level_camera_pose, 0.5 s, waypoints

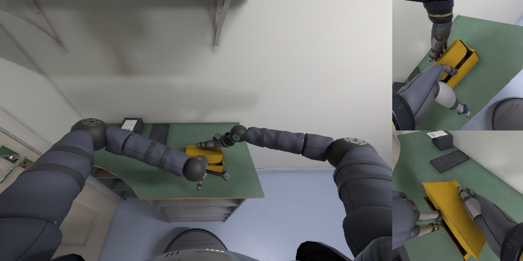R 60 596 360, -27 86 -43, -52 24 82, 30, tips 56 104 74, 27 144 97, 5 154 101, -18 144 98, -40 122 85. L 25 579 257, -4 99 -13, -23 -14 -96, 96, tips 15 12 123, 24 -106 124, 6 -108 125, -10 -40 66, -21 -39 59. Base. Head -2 47. Camera 1523, 0 73 68, 100 0 0
R515649340473586457448524582030t500500500i500500500m500500500r500500500l500500500 L506645314496599487477486404096t500500500i500500500m500500500r500500500l500500500 B500500500 E500500

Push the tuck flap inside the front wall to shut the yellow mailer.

R515653339474593473448509585027i500498502m501498502r500500499l501499501 L506645315496599487477486404096m500498499l501500501
